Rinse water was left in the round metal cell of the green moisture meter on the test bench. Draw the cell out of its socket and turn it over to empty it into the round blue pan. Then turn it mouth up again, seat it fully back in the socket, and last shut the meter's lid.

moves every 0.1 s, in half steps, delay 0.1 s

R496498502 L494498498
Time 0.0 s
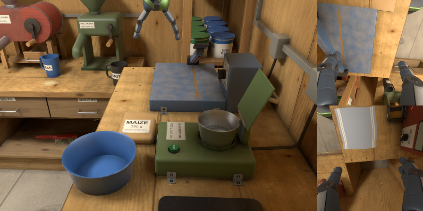C529 R479565154500600500600500495126t500425646i512574647m488574647e436494213 L497565495500600500400500505126t500575645i512426647m488426647e448493441

L497504498493500489500
L500514497481502475500
L501524496470502461500
L502528494463502450500
R493496505 L503526490463502443500
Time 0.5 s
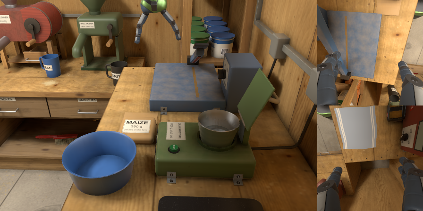C529 R480565154500600500600500495126t500425646i512574647m488574647e436493213 L498568494513599490401514505126t500575645i512426647m488426647e444499442

L503522487464504439500
L503516480466502436500
L504512472471500434500
L502508461473496433500
L498506450475492432500
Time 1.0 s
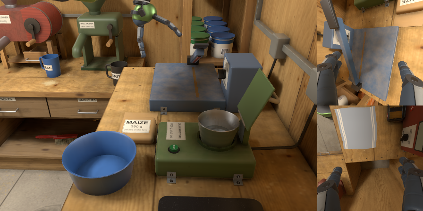C529 R479565154500600500600500495126t500425646i512574647m488574647e436494213 L501572490552579468416555499126t500575645i512426647m488426647e431514444

L495504435473488433500
L493502418472482435500
L492502400467476441500
L492502384464470449500
L491502369458466457500
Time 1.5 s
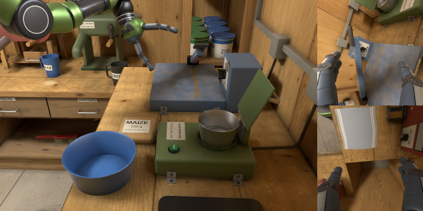C529 R479565154500600500600500495126t500425646i512574647m488574647e436494213 L502572477581546465446582481126t500575645i512426647m488426647e413535432

L491506359452462467500
L491510356446460478500
L491514356443460488500
L491518359441460497500
L490524363441462504500
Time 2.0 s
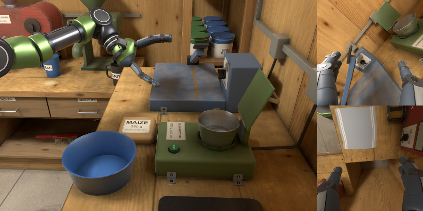C529 R479565154500600500600500495126t500425646i512574647m488574647e436493213 L501573447597516481476576440126t500575645i512426647m488426647e396551406

L489528367440464512500
L491532371441466517500
L493534375440468522500
L495536377442468526500
L499536378442468526500
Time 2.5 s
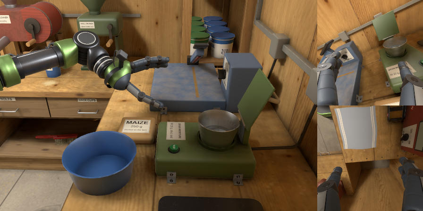C529 R479565154500600500600500495126t500425646i512574647m488574647e436493213 L501579421598522499490543410126t500575645i512426647m488426647e380555386

L503534376443468527500
L511528379446472524500
L519520385451474520500
L518512412463480514500
L511506447
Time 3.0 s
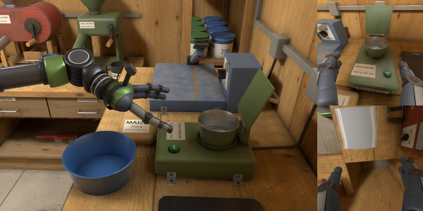C529 R479565154500600500600500495126t500425646i512574647m488574647e436493213 L503585398592538508505509401126t500575645i512426647m488426647e369554382

hold
hold
hold
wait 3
L498498506
hold
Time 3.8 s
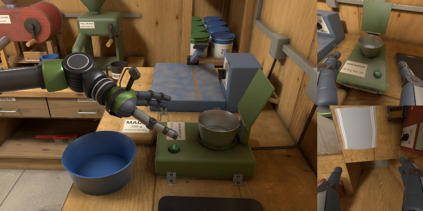C529 R479565154500600500600500495126t500425646i512574647m488574647e436493213 L504586392590542509509501400126t500575645i512426647m488426647e369554383

hold
hold
L502500501t500499500i500501500m500501500
L526508503t500495500i500505500m500505500
L555516505
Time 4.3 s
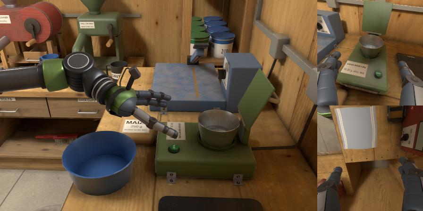C529 R479565154500600500600500495126t500425646i512574647m488574647e436493213 L504586392590542509509501400126t500575646i512427647m488427647e369554383

L582524508t500495500i500505500m500505500
L598530511t500498500i500500499m500500499
L601532510t500495501i500504501m500504501
L594530510t500498500i500502500m500502500
L579528509499500502500t500494501i500505501m500505501
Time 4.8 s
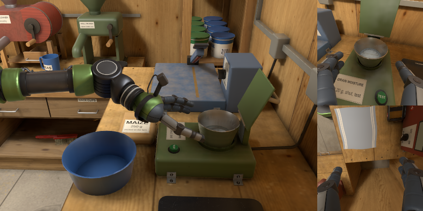C529 R479565154500600500600500495126t500425646i512574647m488574647e436493213 L522592394590542509509501400118t500568646i512432647m488432647e384555387

L568524507t500499500i500502500m500502500
L551520507
L539514505t500494501i500505501m500505501
L522510504t500500499i500500499m500500499
L510504503t500494501i500505501m500505501
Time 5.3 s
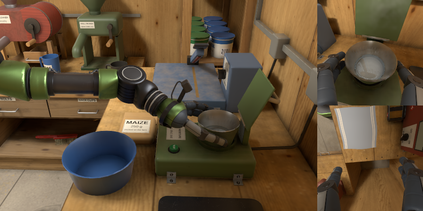C529 R479565154500600500600500495126t500425646i512574647m488574647e436494213 L534596395590542509509500400109t500563647i512437647m488437647e399553390

Lt500501499i500500499m500500499
Lt500497500i500502500m500502500
Lt500500499i500501499m500501499
Lt500497499i500504499m500504499
Lt500497499
Lt500496500i500505500m500505500
Lt500495500i500506500m500506500
Lt500495500i500506500m500506500
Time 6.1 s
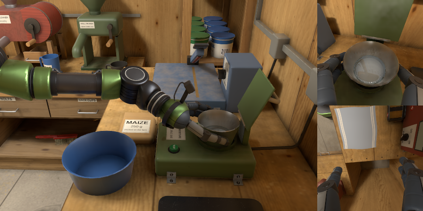C529 R479565154500600500600500495126t500425646i512574647m488574647e436494213 L535597395590542509509500400097t500557646i512444646m488444646e401552390

Lt500495500i500506500m500506500
Lt500501500i500500501m500506500
Lm500506500
Lm500506500
Lt500492500i500506500m500503500
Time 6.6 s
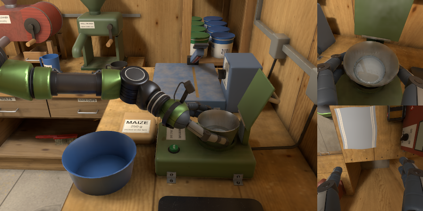C529 R479565154500600500600500495126t500425646i512574647m488574647e436494213 L535597395590542509509500400091t500556645i512445647m488451646e401552390

Lt500485500i500510500m500507500
Lt500480500i500514500m500510500
Lm500512500
Lt500482500i500516500m500514500
hold
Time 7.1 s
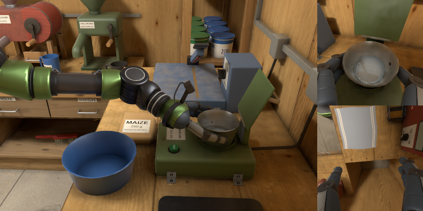C529 R479565154500600500600500495126t500425646i512574647m488574647e436494213 L535597395590542509509500400087t500553645i512446647m488451646e401552390

hold
L499492502
L499484502
L499474502
L493464502
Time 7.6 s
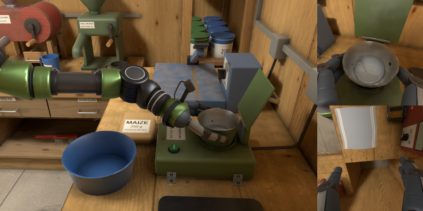C529 R479565154500600500600500495126t500425646i512574647m488574647e436494213 L535596395590543509509500400086t500552645i512446647m488451646e401552390

L477454500
L454450497500496500500
L421454491498492499500
L391466486500488497500
L371476483501488498500
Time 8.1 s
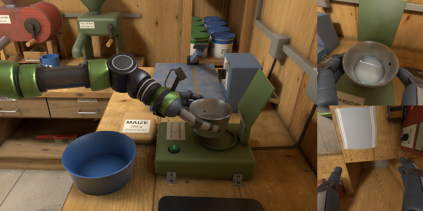C529 R479565154500600500600500495126t500425646i512574647m488574647e436494213 L530588394590543510511500401086t500552645i512446647m488451646e393554389

L362484481501488498500
L360490482505492504500
L360494484508494506500
L360496484511498509500
L360498484513498510500
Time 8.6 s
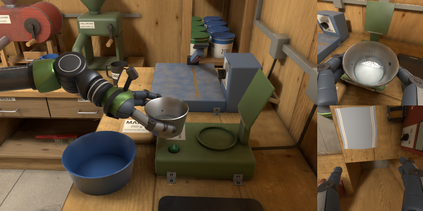C529 R479565154500600500600500495126t500425646i512574647m488574647e436493213 L503585390588543517518503402086t500552645i512446647m488451646e365554383

L360500484513498510500
L363500484513498510500
L371502483511498509500
L384502486511500506500
L402504489511500506500
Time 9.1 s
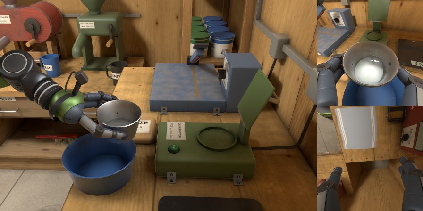C529 R479565154500600500600500495126t500425646i512574647m488574647e436493213 L472585385585548523519513403086t500552645i512446647m488451646e339546381

L422502492509500505500
L450502496
L473500499
hold
hold
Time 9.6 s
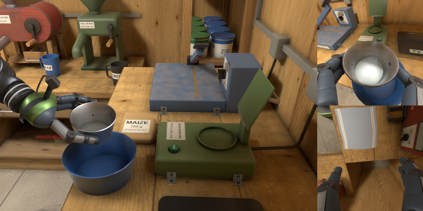C529 R479565154500600500600500495126t500425646i512574647m488574647e436493213 L460586384583549525518518403086t500552645i512446647m488451646e326538383

hold
hold
hold
hold
L496500502
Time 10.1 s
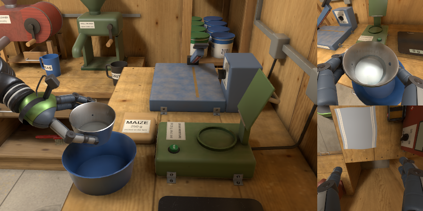C529 R479565154500600500600500495126t500425646i512574647m488574647e436493213 L460586384583549525518518403086t500552645i512446647m488451646e326538384

hold
hold
hold
L499514502511508509500
L500528503521516519500
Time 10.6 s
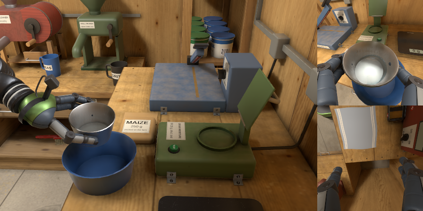C529 R479565154500600500600500495126t500425646i512574647m488574647e436493213 L460586384583549525518518403086t500552645i512446647m488451646e325538384

L503538502529524525500
L505542504533526526500
L506540502535528527500
L508538503533530526500
L509532505532530525500
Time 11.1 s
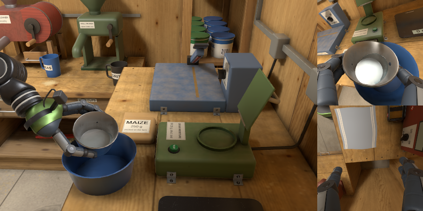C529 R479565154500600500600500495126t500425646i512574647m488574647e436493213 L461594383578558523498539408086t500552645i512446647m488451646e331542384

L508528506529528525500
L509522505528528522500
L510518503527528521500
L510514503525528520500
L509510502525528517500
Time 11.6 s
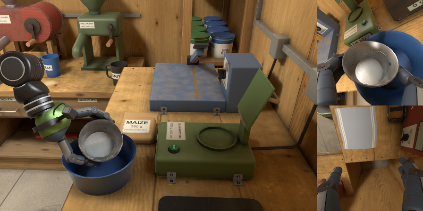C529 R479565154500600500600500495126t500425646i512574647m488574647e436493213 L463599384573566520472555421086t500553645i512446647m488451646e340546385

L509506502525530514500
L507504501527530511500
L506500499527530508500
L504498498527530508500
L504496498528530507500
